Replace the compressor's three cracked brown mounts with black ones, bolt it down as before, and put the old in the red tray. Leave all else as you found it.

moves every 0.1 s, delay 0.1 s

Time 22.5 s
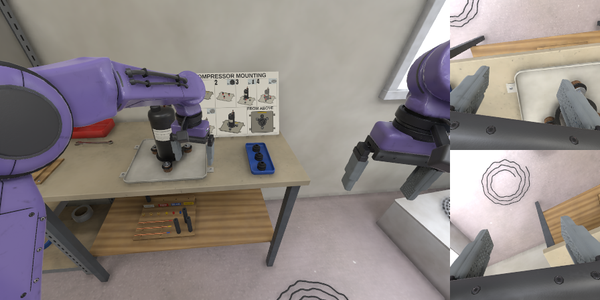C536 R575568313500600500402500522094e614529241 L478592365500600500402500522094e451516288 E513536

hold
R500498500 L500498500
R500494500e500494500 L500494500e500494500
R500488500e500488500 L500488500e500488500
R500482500e501481500 L500482500e500481500
R500476499e500477500 L500477499e500477500
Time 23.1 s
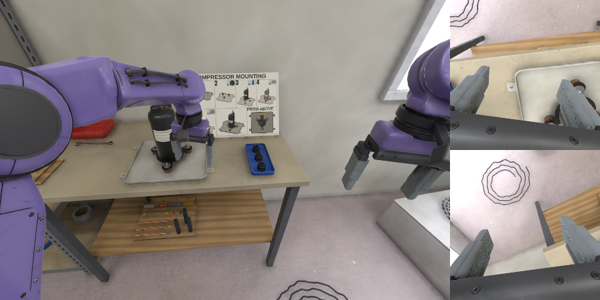C536 R575567313500600500402500522094e614528241 L478592365500600500402500522094e451515288 E513537

R500471500e498473500 L500471500e500474499
R500469500e498472499 L500469500e500474499
R500472500e499474500 L500471500e500475499
R500475500e500475500 L500474500e499476500
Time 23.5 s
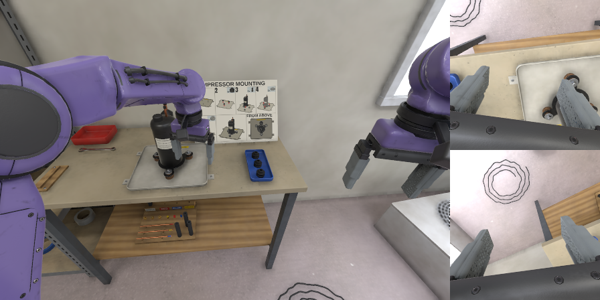C536 R575566313500600500402500522094e614527241 L478590365500600500402500522094e451515288 E513536

R500476500e500476500 L500476500e500476500
R500477500e500476500 L500477500e500476500
R500476500e500476500 L499477500e500476500
R500475499e500476500 L499475500e500476500
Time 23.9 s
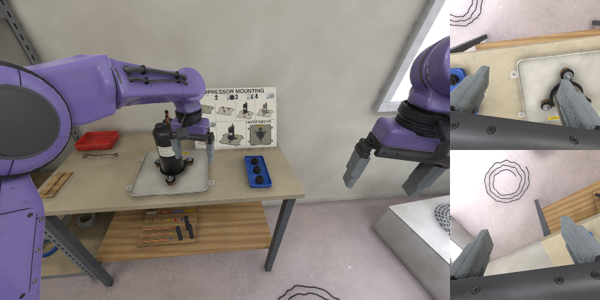C536 R575566313500600500402500522094e614527241 L478590365500600500402500522094e451515288 E513536

R500476500e500476500 L500476500e500476500
R499477500e500476500 L500476500e500476500
R500477500e500476500 L500477500e500476500
R500477500e500476500 L500477500e500476500
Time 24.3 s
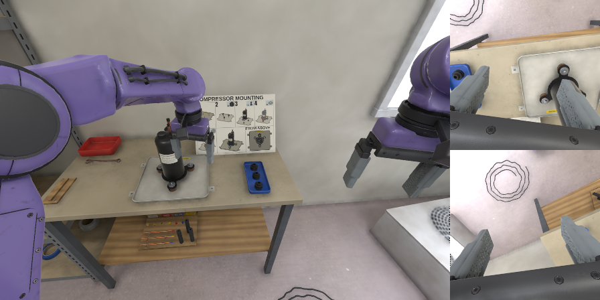C536 R575566313500600500402500522094e614527241 L478590365500600500402500522094e451515288 E513536

R500476500e500476500 L500476500e500476500
R500476500e500476500 L500476499e500476500
R500476500e500476500 L500476500e500476500
R500476499e500476500 L500476500e500476500
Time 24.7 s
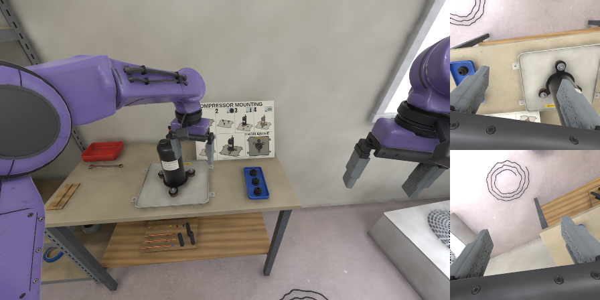C536 R575566313500600500402500522094e614527241 L478590365500600500402500522094e451515288 E513536

R500477500e501477500 L500478500e500476500
R500482500e503479501 L500482500e500477501
R500488500e503485501 L500488500e500483501
hold
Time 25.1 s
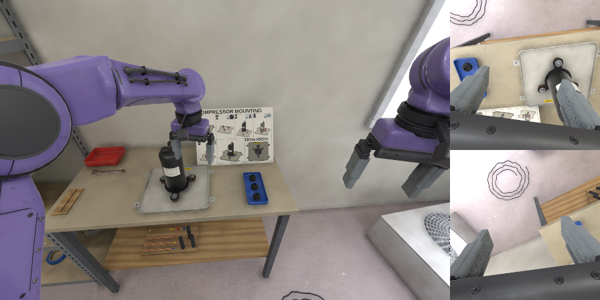C536 R575567314500600500402500522094e614528241 L478591365500600500402500522094e451516288 E513536

hold
hold
hold
hold
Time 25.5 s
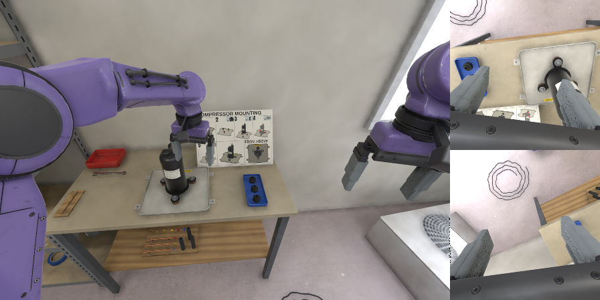C536 R575568313500600500402500522094e614529241 L478592365500600500402500522094e451516288 E513536

L500500498
L502503492498499500500e496499499
L505509479495498500500e487498499
L511513462492496499500e475497498
L517514444491497500500e463496495
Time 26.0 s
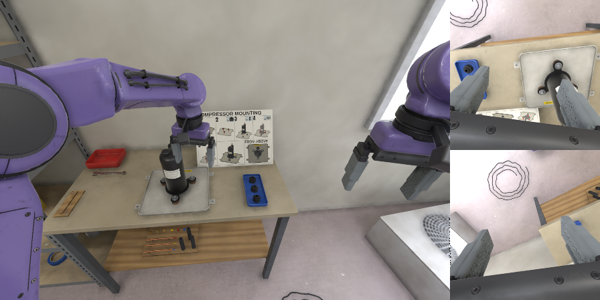C536 R575568313500600500402500522094e614529241 L479594360500600496402501520094e447516287 E513536

L521508431492498501500e455497493
L523500425496501501500e450500491
L521492428502502501500e449503490
L517487438507503500500e453505490
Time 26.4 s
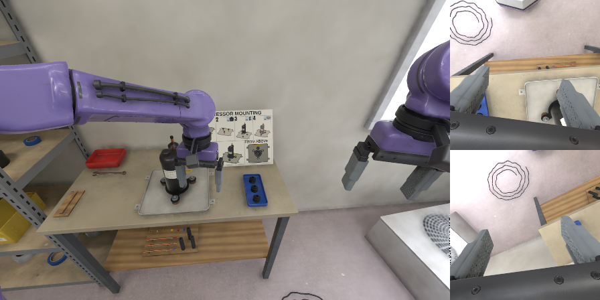C536 R575567313500600500402500522094e614529241 L487597336499599489402501518094e430515284 E513536

L511486452509503499500e462506492
L506489468507502499500e473506494
L503493484504501499500e485504497
hold
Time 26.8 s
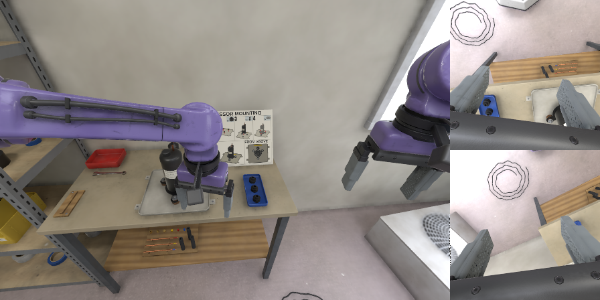C536 R575567313500600500402500522094e615529241 L491592319500600500402500522094e419517282 E513536

hold
hold
hold
R499501499
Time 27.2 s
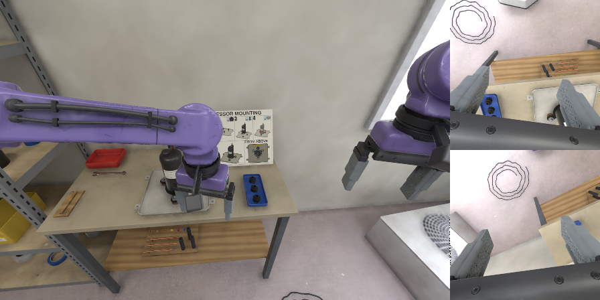C536 R575568313500600500402500522094e614529241 L491592319500600500402500522094e419517281 E513536

R497510494
R494522489
R492535482
R490542478e517517491 L500500499
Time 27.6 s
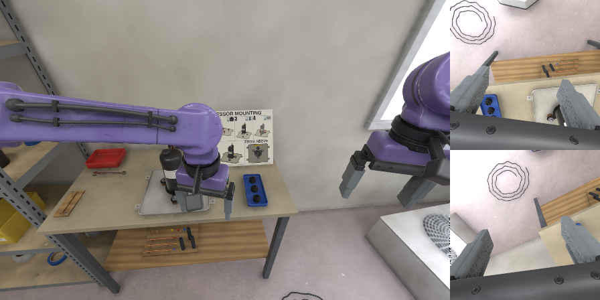C536 R573575310500600500402500522094e617531239 L491592319500600500402500522094e419517281 E513536

R490542477e517518492
R490537479e514516494
R492529484
R494521489
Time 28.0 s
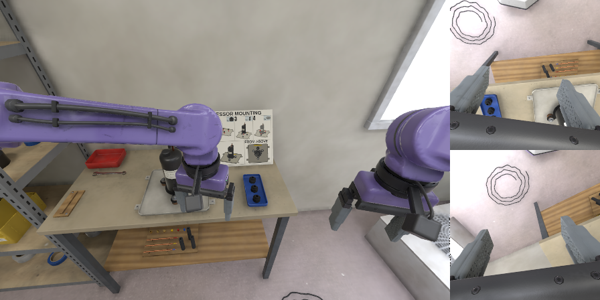C536 R570589302501600500402500522094e622537237 L491592318500600500402500522094e418517282 E513536

R497511494
hold
R500500500
hold
hold
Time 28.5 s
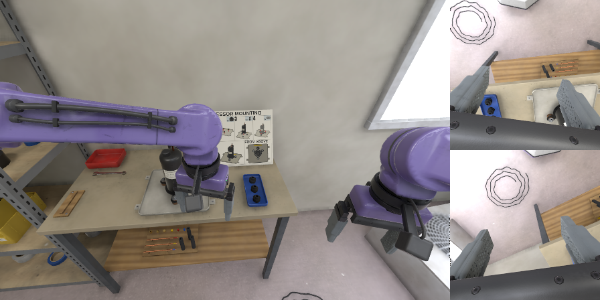C536 R569592301500600500402500522094e623538236 L491592318500600500402500522094e419517281 E513536

B500500502
B500500509
B500500520
B500500532
B500500542
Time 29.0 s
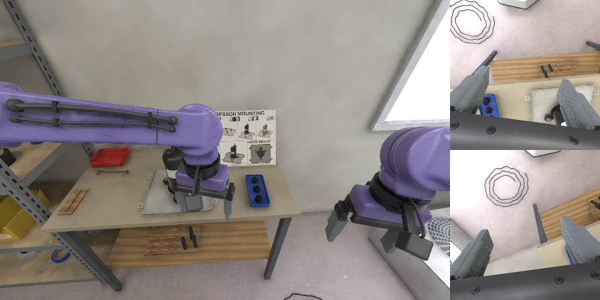C536 R569592301500600500402500522094e622538238 L491592318500600500402500522094e417517280 E513536

R498500501 L498500500 B500500551
B500500559
B500500567
L499500500 B500500572
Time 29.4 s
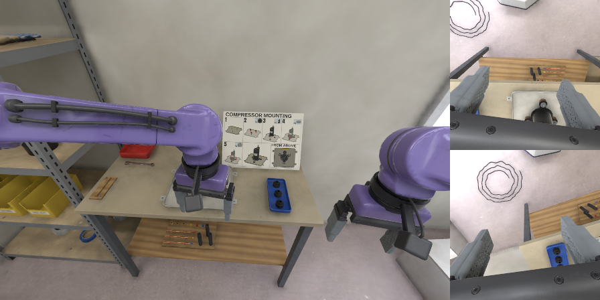C536 R569592301500600500402500522094e622538240 L491592318500600500402500522094e417517279 E513536

B500500577
B500500580
R499500500 B500500582
B500500582
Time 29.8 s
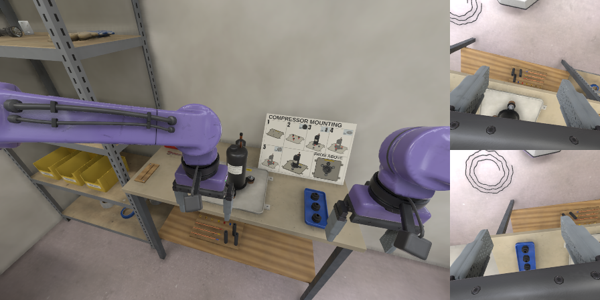C536 R569592301500600500402500522094e622538240 L491592318500600500402500522094e416517279 E513536

B500500582
B500500579
B500500575
B500500569
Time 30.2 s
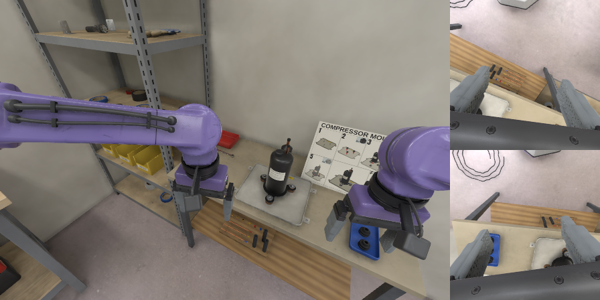C536 R569592301500600500402500522094e622538240 L491592318500600500402500522094e417517279 E513536

B500500563
B500500554
R501499499 B500500546
B500500536
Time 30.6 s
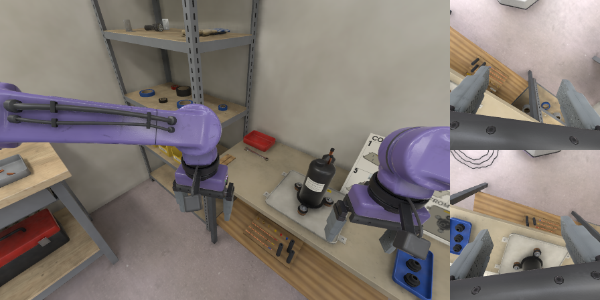C536 R569592301500600500402500522094e623538239 L491592318500600500402500522094e417517280 E513536

L501499500 B500500526
B500500514
R501500499 L502500500 B502500505
B509500500
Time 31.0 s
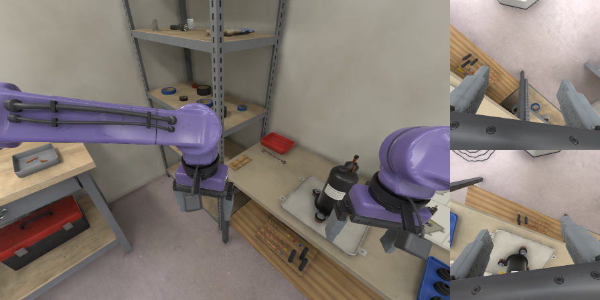C536 R569592301500600500402500522094e623538237 L491592319500600500402500522094e419517282 E513536

B520500499
B533500499
R501502505 B544500499
B554500499
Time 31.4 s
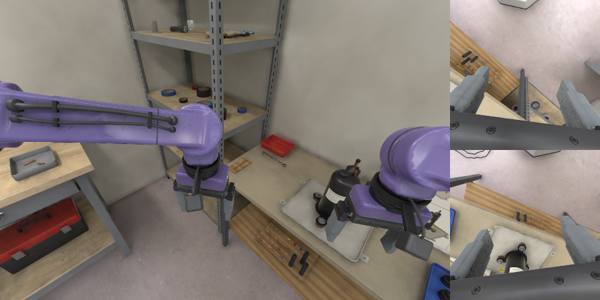C536 R569591301500600501402500522094e624538240 L491592319500600500402500522094e419517285 E513537

B561500499
B565500500
B567500500
B566500499
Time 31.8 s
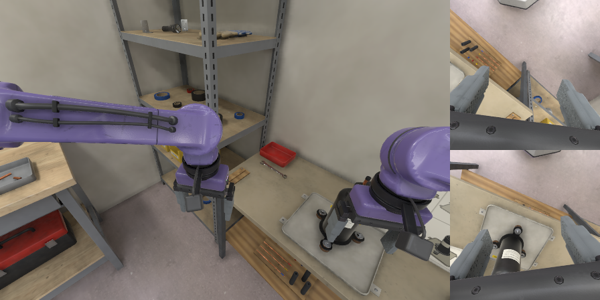C536 R569592301500600500402500522094e624538240 L491592319500600500402500522094e419517285 E513536

B563500499
B558500499
B551500500
B541500500
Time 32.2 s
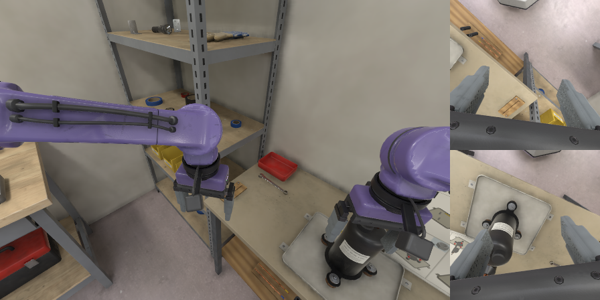C536 R569592301500600500402500522094e623538238 L491592318500600500402500522094e419517283 E513536

B530500500
B518500500
L499498496 B507500498
B503500490
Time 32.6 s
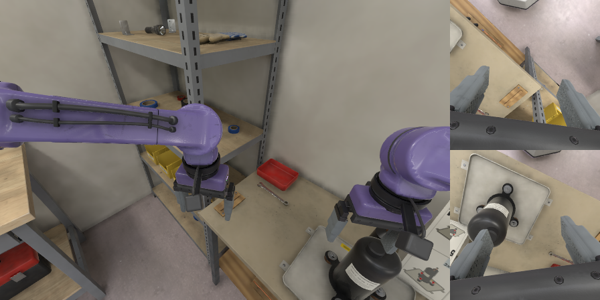C536 R569592301500600500402500522094e623538235 L491592318500600499402500522094e419517281 E513536

B504500477
B508500462
L503501503 B511499450
R503502502 B514499439
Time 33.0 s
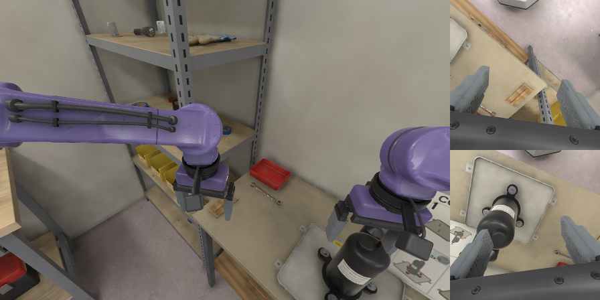C536 R569592301501600500402500522094e624538235 L491592319500600500402500522094e421517284 E513536

B516499432
B517499427
R500499498 B517499423
L500500499500501500500 B518499423
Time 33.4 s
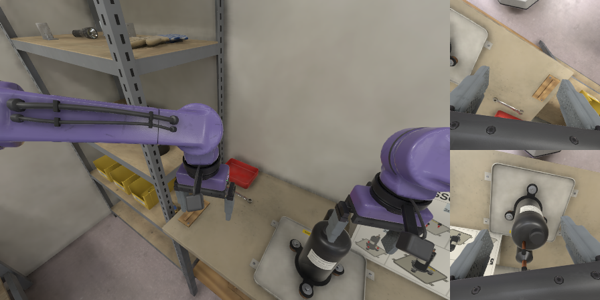C536 R569592301500600500402500522094e624538233 L492592319500600500402500522094e421517285 E513536

B517499426
B516499431
L500500500 B514499439
B512499449
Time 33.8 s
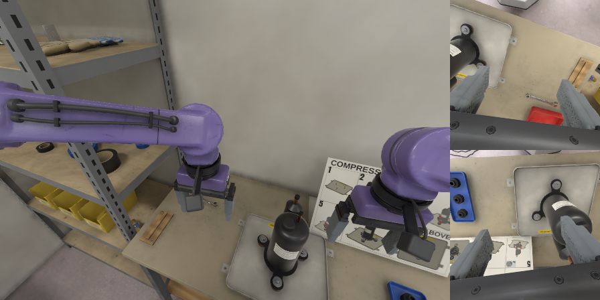C536 R569592300500600500402500522094e623538234 L492592318500600500403500523094e420517284 E513536

B509499462
R499499500 B506500475
L498500499 B503500489
R498500501500500500500 L497500499
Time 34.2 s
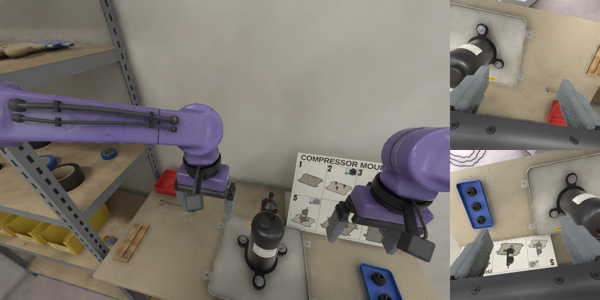C536 R569592301500600500402500522094e623538236 L492592318500600500403500522094e419517282 E513536

R498500500
L499499500500499500500
hold
hold
